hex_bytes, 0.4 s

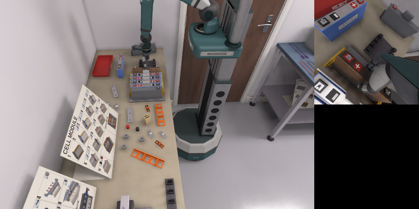R -94 864 1139, 3 80 -60, -4 60 80, 38, tips 15 22 124, 21 75 125, 4 74 125. Base. Camera 936, -1 74 67, 100 1 0

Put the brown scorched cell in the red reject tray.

800800800800800800D538128947E88017AF7F48017E97FE800800800
